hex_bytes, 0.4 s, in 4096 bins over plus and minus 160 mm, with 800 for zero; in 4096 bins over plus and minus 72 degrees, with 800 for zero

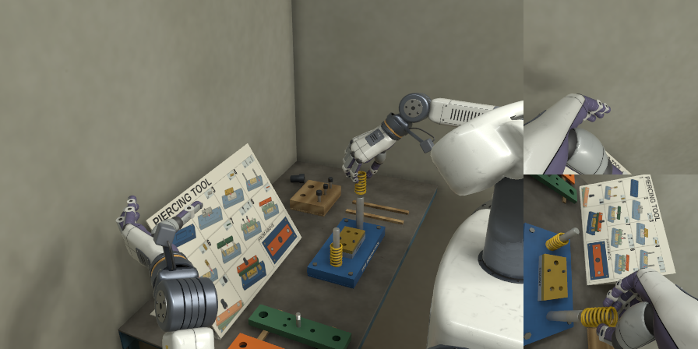R 219 619 1197, -13 92 36, -95 0 -33, 24, tips 15 27 124, 22 65 125, 4 66 126, -12 59 121, -28 61 109. L -194 436 773, 21 -13 97, 98 -2 -22, 96, tips 15 12 123, 21 -106 124, 4 -106 125, -13 -107 122, -28 -104 102. Base. Camera 1632, -3 45 89, 100 6 0

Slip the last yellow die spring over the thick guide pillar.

8558038BD800800800E78800800800800800800800800800800800800800800800800800800800800800000800800800800800800800800800800800800800800800800800800
